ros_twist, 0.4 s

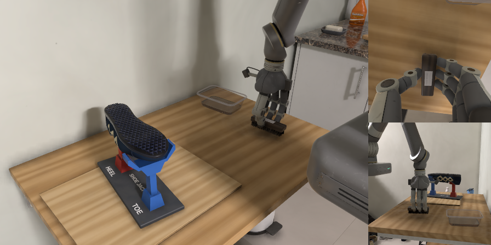R 515 -179 61, 1 1 -100, 20 -98 0, 28, tips 0 -29 175, 30 23 178, 0 23 178, -30 22 178. Base. Camera -90 613 588, 70 -52 -49, -60 -80 -1

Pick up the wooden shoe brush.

twist: {linear: {x: 0.205, y: -0.012, z: 0.084}, angular: {x: 0.08, y: -0.44, z: 0.00}}
gripper: {position: 0.013}
thumb: {thumb_x: 0.000, thumb_y: 0.000, thumb_z: 0.000}
index: {index_x: 0.000, index_y: 0.000, index_z: 0.000}
middle: {middle_x: 0.000, middle_y: 0.000, middle_z: 0.000}
ring: {ring_x: 0.000, ring_y: 0.000, ring_z: 0.000}
cmd_vel: {linear: {x: 0.000, y: 0.000}, angular: {z: 0.000}}
